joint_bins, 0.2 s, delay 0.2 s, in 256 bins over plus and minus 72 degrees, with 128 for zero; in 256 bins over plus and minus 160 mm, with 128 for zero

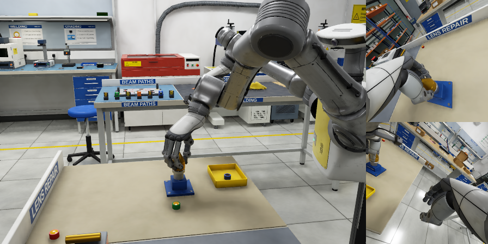R joints 98 61 -58 116 -97 87 -116, 510 -82 1012, 0 0 -100, 97 25 0, 30, tips 15 28 134, 25 74 135, 7 74 135, -11 75 131. L joints 130 61 -126 132 83 -78 141, 568 247 908, 0 1 -100, -58 -82 -1, 30, tips 15 -29 133, 26 -74 135, 7 -75 136, -11 -69 131. Torso joints 525. Camera 396 1100 1282, 18 -94 -28, -98 -18 0

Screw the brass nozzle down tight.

128 128 128 128 128 128 128 73 128 128 128 128 128 128 128 128 128 128 128 128 124 142 128 131 112 149 90 36 128 129 128 128 128 128 128 128 128 128 128 128 128
